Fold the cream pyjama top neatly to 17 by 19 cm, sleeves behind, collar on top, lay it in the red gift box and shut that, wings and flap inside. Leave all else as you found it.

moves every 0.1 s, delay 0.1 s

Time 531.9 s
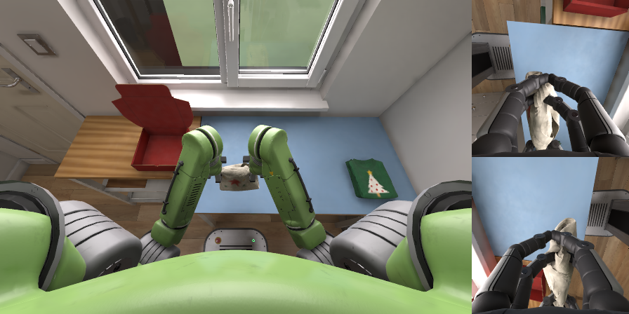C562 R520647313500598520500520402000t518498647i518506648m482525645r482505642e554619239 L482648313500598521500479598000t518501647i518492648m482474644r482494643e451625241 E500562

B500510500
B500510500
B500511500
B500511500
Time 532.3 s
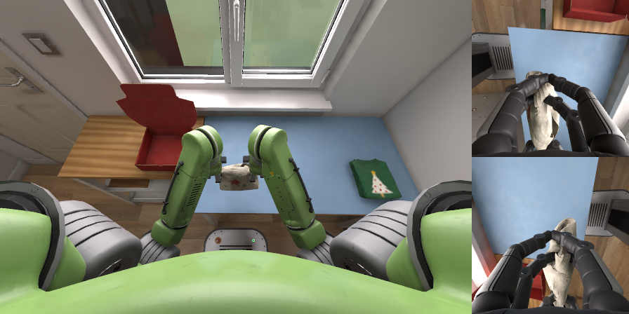C562 R521647313500598520500520402000t518498647i518506648m482525645r482505642e554619240 L483648313500598521500479598000t518501647i518492648m482474644r482494643e452625241 E500562

B500511500
B500510500
B500510500
B500510500
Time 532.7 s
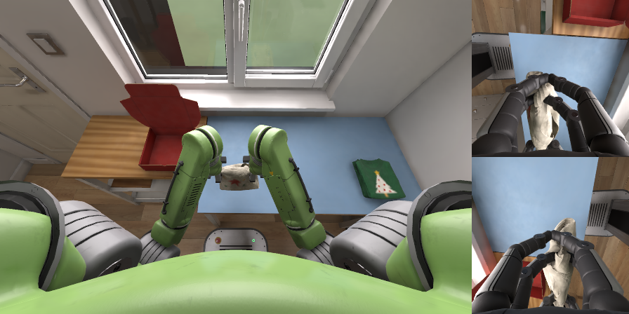C562 R521647313500598520500520402000t518498647i518506648m482525645r482505642e554619240 L483648313500598521500479598000t518501647i518492648m482474644r482494643e452625241 E500562

B500510499
B500510499
B500510500
B500509500
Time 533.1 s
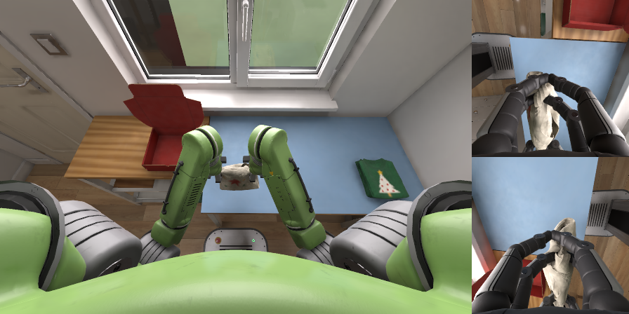C562 R521647313500598520500520402000t518498647i518506648m482525645r482505642e553619239 L482648313500598521500479598000t518501647i518492648m482474644r482494643e451625241 E500562

B500508500
B500507500
B500506500
B500506500
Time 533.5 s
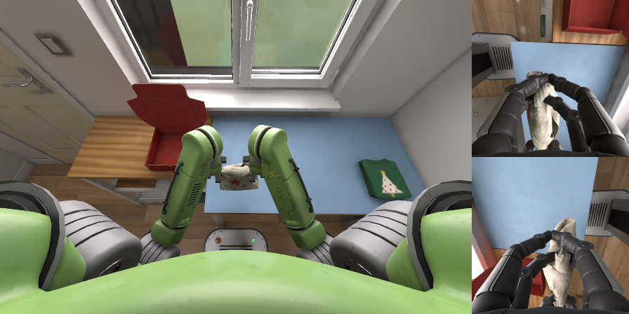C562 R521647313500598520500520402000t518498647i518506648m482525645r482505642e554619239 L483648313500598521500479598000t518501647i518492648m482474644r482494643e452625241 E500562

B500505500
B500504500
B500503500
B500503500
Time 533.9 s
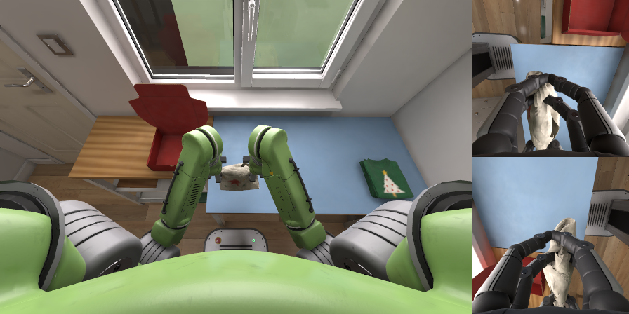C562 R521647313500598520500520402000t518498647i518506648m482525645r482505642e554619239 L483648313500598521500479598000t518501647i518492648m482474644r482494643e452625241 E500562

hold
hold
hold
hold
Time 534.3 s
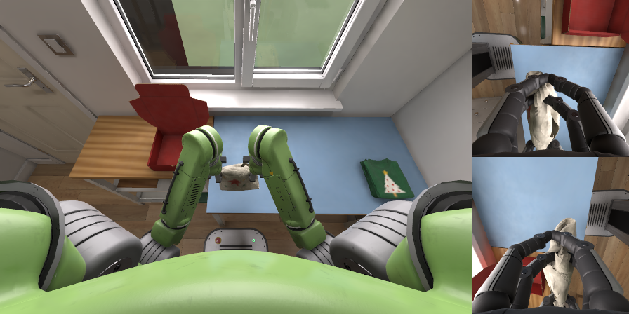C562 R521647313500598520500520402000t518498647i518506648m482525645r482505642e554619239 L483648313500598521500479598000t518501647i518492648m482474644r482494643e451625241 E500562

hold
hold
hold
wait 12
B496503500
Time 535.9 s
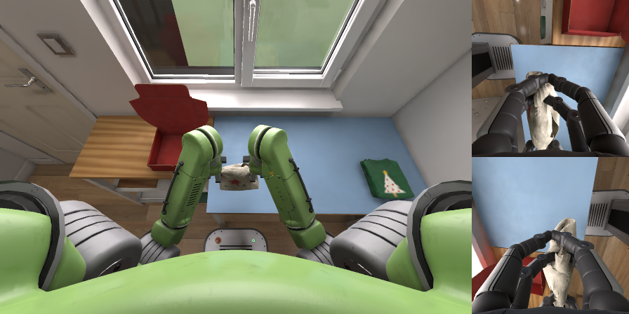C562 R521647313500598520500520402000t518498647i518506648m482525645r482505642e553619240 L482648313500598521500479598000t518501647i518492648m482474644r482494643e451625241 E500562

B485510500
B475516500
B471519500
B477515500
